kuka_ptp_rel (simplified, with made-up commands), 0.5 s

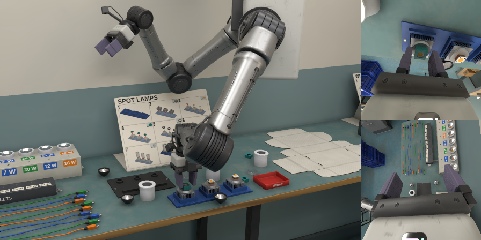R joints 45 4 -31 114 28 -94 19, 555 7 493, 63 50 -60, 56 -82 -10, 94. L joints 27 41 -83 118 31 -81 18, 257 151 72, 0 0 -100, -87 -49 0, 39. Torso joints 533. Base. Camera 168 1526 746, 8 -95 -31, -100 -8 1

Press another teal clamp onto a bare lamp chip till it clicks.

L: PTP_REL {A1 0.74, A2 0.63, A3 0.68, A4 2.84, A5 1.06, A6 -2.30, A7 0.63}
